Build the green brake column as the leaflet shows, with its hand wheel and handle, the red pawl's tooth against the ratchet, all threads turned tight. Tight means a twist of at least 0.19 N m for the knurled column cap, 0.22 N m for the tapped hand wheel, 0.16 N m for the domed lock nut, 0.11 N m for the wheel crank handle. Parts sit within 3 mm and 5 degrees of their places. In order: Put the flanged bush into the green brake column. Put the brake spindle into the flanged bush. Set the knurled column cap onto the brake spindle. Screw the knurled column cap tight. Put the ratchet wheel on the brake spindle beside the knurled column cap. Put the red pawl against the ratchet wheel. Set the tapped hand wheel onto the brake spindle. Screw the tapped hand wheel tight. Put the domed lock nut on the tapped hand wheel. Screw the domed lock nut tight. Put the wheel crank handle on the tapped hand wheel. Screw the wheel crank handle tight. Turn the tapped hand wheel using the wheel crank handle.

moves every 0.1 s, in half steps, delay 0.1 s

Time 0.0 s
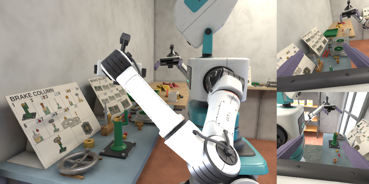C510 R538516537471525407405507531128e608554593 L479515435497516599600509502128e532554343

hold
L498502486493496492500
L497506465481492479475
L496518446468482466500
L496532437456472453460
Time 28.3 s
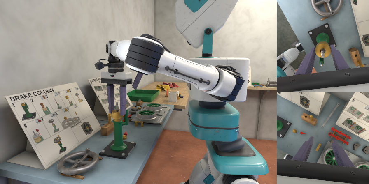C510 R489542521458591498496500600060e543509587 L472559446500600500416500554048e498499376

hold
hold
L498500499502550501500
L498502499502600501500
L498502499500614500500e497512496
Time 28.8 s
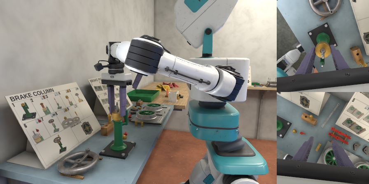C510 R489542521458591498496500600060e543509587 L472560446500600500426500567048e498500376

L500502500502614501500
L500502500502616501500
L500502500500616500500
L500500500500616500500
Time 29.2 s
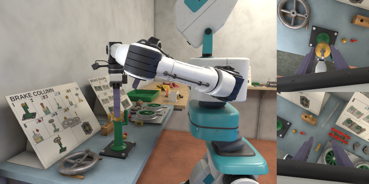C510 R489542521458591498496500600060e543509587 L472560446500600500504500600048e497503376

L498500499502616501500e498510499
L498500499500616500500
R500500500 L498500499500616500500
L498500499500616500500
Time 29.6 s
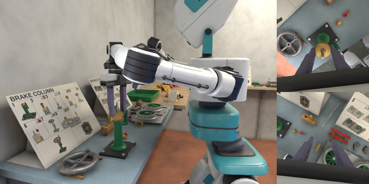C510 R489542521458591498496500600060e543509587 L472560446500600500580500560048e496506376

L498500499500616500500
L498500499501616498500e499508497
L498500499500616500500
L498500499500616500500
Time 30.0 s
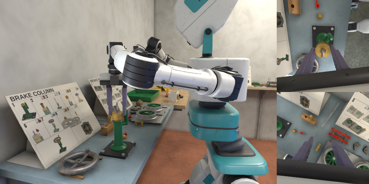C510 R489542521458591498496500600060e543509587 L472560446500600500597500476048e495509376

L498500499500616500500
L498502499500616500500e502490501
L498502499500616500500
L498502499500616500500e500500500
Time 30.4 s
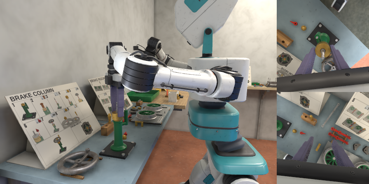C510 R489542521458591498496500600060e543509587 L472560446500600501542500409048e495509376

L498502499499608502510
L498502499499566502507
L498502499500522500500
hold
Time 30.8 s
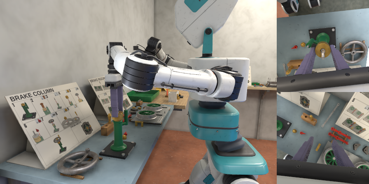C510 R489542521458591498496500600060e543509587 L472560446500600500471500404048e495510376

hold
hold
L502496501500492500500
L500484500500454500500
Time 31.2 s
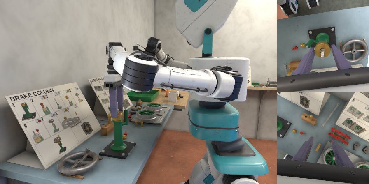C510 R489542521458591498496500600060e543509587 L472560446500600500470500405055e495510376

L500472500500412500500
L500478500500394500500e504472504
L499492502500392500500
L500500500500390500500
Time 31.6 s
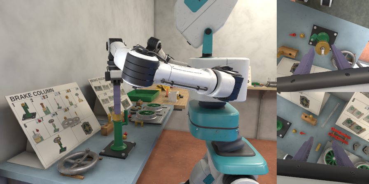C510 R489542521458591498496500600060e543509587 L472556446500600500525500403055e496506377

L500500500500390500500
L500500500500392500500
L500500500500392500500e505484498
L500500500500390500500
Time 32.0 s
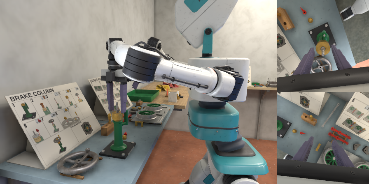C510 R489542521458591498496500600060e543509587 L472556446500600500588500453055e496504377

L500500500502390501500
L500500500502392501500
L500500500500392500500
L500500500500390500500e506480501
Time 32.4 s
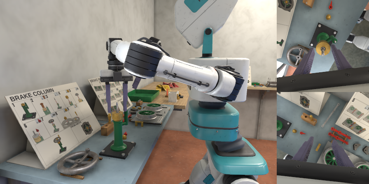C510 R489542521458591498496500600060e543509587 L472556446500600500594500535055e497501376

L500500500500390500500
L500500500500392500500
L500500500500392500500
L500498500500392500500
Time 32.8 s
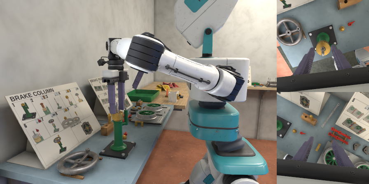C510 R489542521458591498496500600060e543509587 L472556446500600500537500593055e499498376

L500500500500392500500e509480500
L500500500500390500500
L500500500500390500500
L500500500500392500500
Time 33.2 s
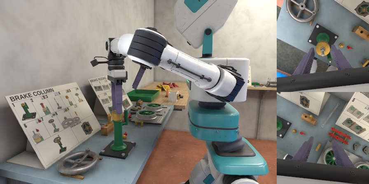C510 R489542521458591498496500600060e543509587 L472556446500600500456500590055e500494376

L500502500500392500500
L500516500500390500500
L500528500500398500486e504488502
L500522500500434500500
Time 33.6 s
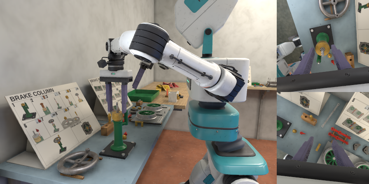C510 R489542521458591498496500600060e543509587 L472557446500600500404500527055e501491377

L502506501500470500500
hold
hold
hold
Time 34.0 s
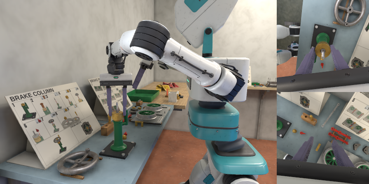C510 R489542521458591498496500600060e543509587 L472560446500600500400500495047e502490377

hold
L498500499500550500490
L498500499500598500500
L498500499500614500500
L498500499500616500500
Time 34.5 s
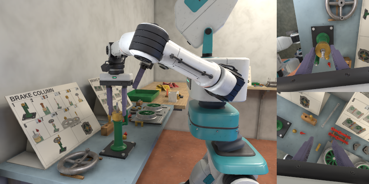C510 R489542521458591498496500600060e543509587 L472560446500600500405500532048e501492376

L498500499500616500500e494516499
L498500499500616500500
L498500499500616500500
L498500499500616500500
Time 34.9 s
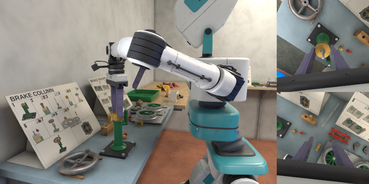C510 R489542521458591498496500600060e543509587 L472560446500600500465500594047e499496376

L498500499500616500500e496512500
L498500499500616500500
L498500499500616500500
L498500499500616500500
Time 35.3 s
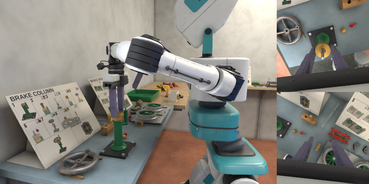C510 R489542521458591498496500600060e543509587 L472560446500600500551500586047e498500376

L498500499500618500500e496514498
L498500499500618500500
L498500499500616500500
L498500499500616500500e498510499
